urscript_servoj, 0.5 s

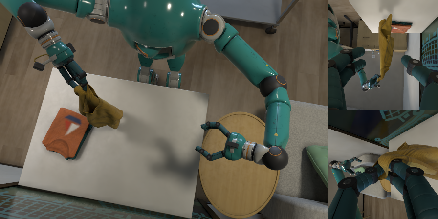R joints 10 121 59 115 -57 53 -15, 441 -153 482, 62 59 -52, 1 -67 -74, 0, tips 0 -6 145, 12 4 148, -12 1 147. L joints 91 76 -33 69 -38 101 26, 520 251 356, -15 -85 -51, 99 -17 -1, 60, tips 0 39 145, 12 -38 146, -12 -38 146. Torso joints 405. Base. Camera 615 136 1179, -20 -4 -98, -17 99 -1
servoj([0.1769, 2.1096, 1.0306, 2.0097, -0.9874, 0.9181, -0.2556]) # right
rq_move(255) # right
set_thumb([0.000, -0.006, 0.145]) # right
set_index([0.012, 0.004, 0.148]) # right
set_middle([-0.012, 0.001, 0.147]) # right
servoj([1.5865, 1.3180, -0.5822, 1.2104, -0.6685, 1.7563, 0.4485]) # left
rq_move(133) # left
set_thumb([0.000, 0.039, 0.145]) # left
set_index([0.012, -0.038, 0.146]) # left
set_middle([-0.012, -0.038, 0.146]) # left
set_torso([0.405])
set_base([0.000, 0.000, 0.0000])

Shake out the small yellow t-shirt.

servoj([0.1744, 1.9893, 1.0558, 2.0642, -0.9481, 0.9177, -0.6830]) # right
rq_move(254) # right
set_thumb([0.000, 0.024, 0.124]) # right
set_index([0.012, -0.024, 0.130]) # right
set_middle([-0.012, -0.025, 0.131]) # right
rq_move(132) # left
set_base([0.000, 0.000, 0.0001])
